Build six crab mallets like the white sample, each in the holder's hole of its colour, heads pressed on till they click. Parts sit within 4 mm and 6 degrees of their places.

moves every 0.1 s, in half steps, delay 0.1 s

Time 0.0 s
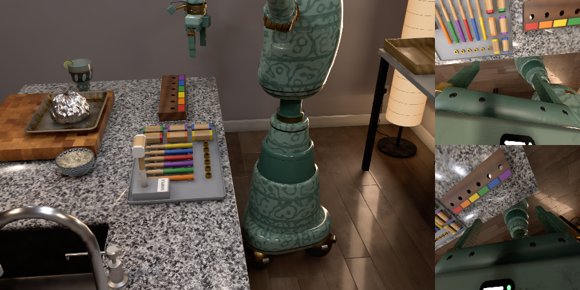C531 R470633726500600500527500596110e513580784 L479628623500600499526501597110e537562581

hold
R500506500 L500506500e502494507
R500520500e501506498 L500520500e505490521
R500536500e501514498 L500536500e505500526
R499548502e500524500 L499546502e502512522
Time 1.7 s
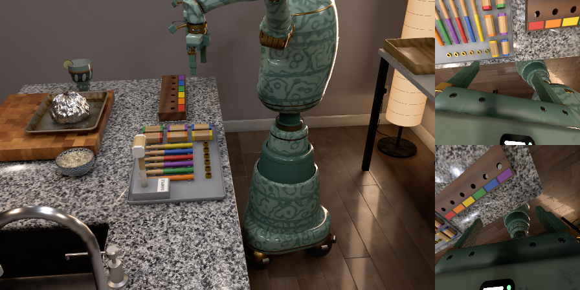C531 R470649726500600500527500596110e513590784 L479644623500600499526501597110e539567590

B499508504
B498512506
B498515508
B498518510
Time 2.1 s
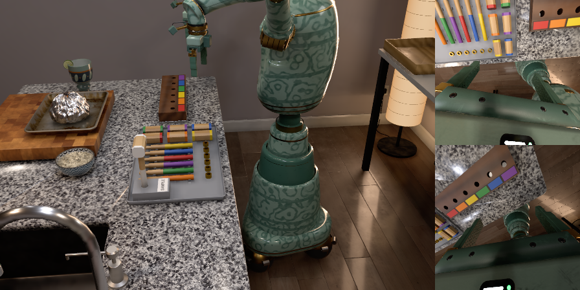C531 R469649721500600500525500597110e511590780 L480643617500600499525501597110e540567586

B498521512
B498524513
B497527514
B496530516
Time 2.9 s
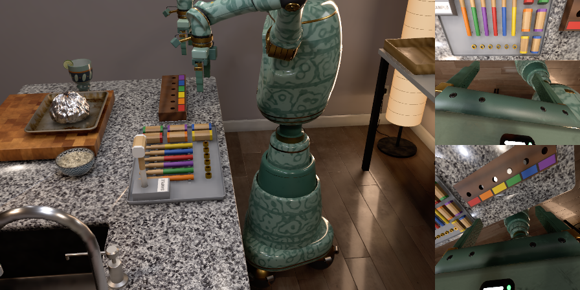C531 R465649686500600500516500599110e502590751 L485644585500600499516501599110e547568560

B495542523
B495543524
B494545524
B494547525
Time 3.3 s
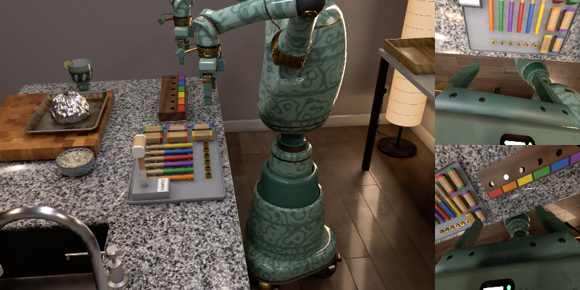C531 R464649660500600500509500600110e496590728 L491644560500600499509501600110e555568541

B494548526
B494549527
B494550527
B494550527
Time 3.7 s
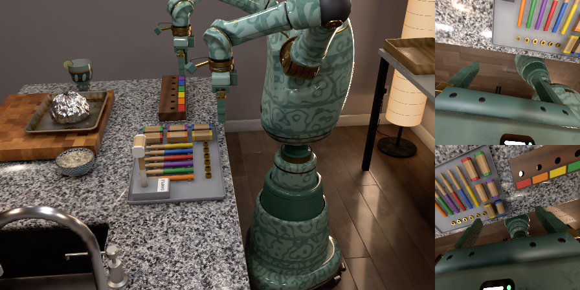C531 R465649630500600500501500600110e492590700 L499644532500600499501501600110e565568519

B493550527
B493550527
B494551527
B494550527
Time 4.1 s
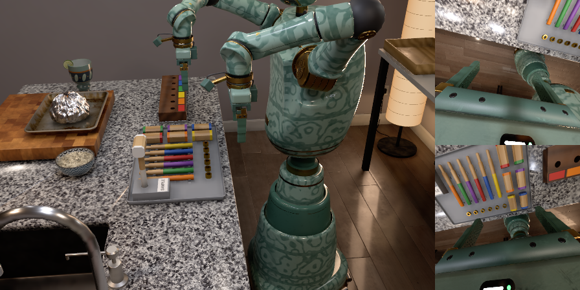C531 R468649599500600500493500600110e489590672 L511644505500600499493501600110e577568496

B494549527
B494548526
B494547525
B494546525
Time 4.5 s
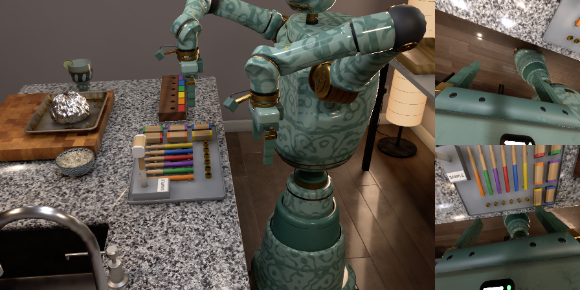C531 R474649569500600500485500599110e489590643 L524644479500600499485501599110e591568476

B494544524
B495542523
B495540522
B495538520
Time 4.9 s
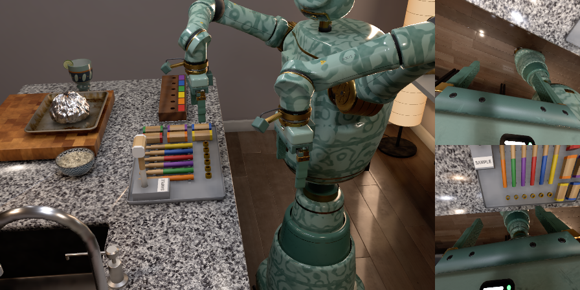C531 R481649543500600500478500598110e491590618 L538644456500600499478501597110e605568458

B496536519
B496534518
B496531517
B497528515
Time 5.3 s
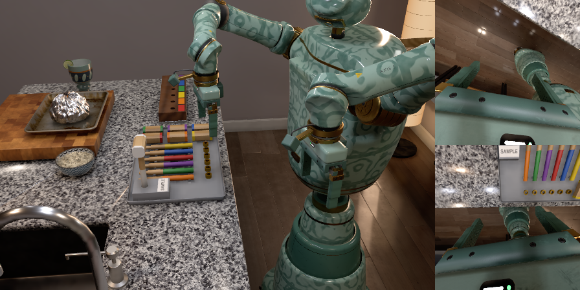C531 R488649523500600500473500596110e494590597 L550644439500600500472501596110e617568444

B497524513
B497521512
B498519510
B499516508
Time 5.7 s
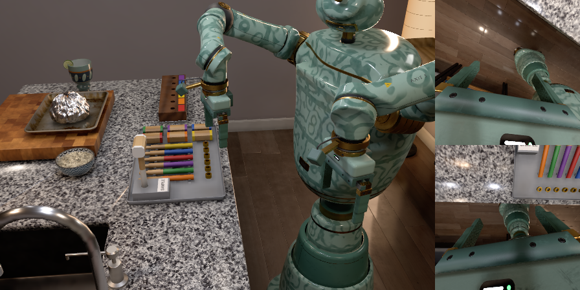C531 R494649509500600500469500595110e497590583 L559644428500600499468501595110e626568435

B499512506
B499508505
B499505503
hold
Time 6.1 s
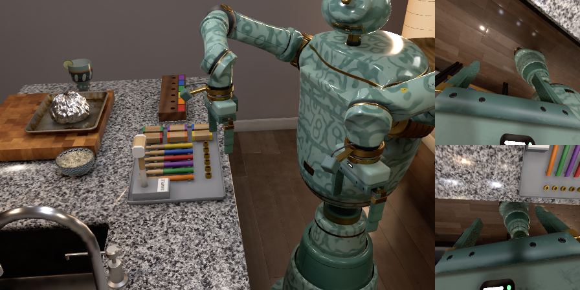C531 R497649503500600500467500594110e499590575 L563644423500600500467501594110e631568431

hold
hold
hold
R505500498499502497500
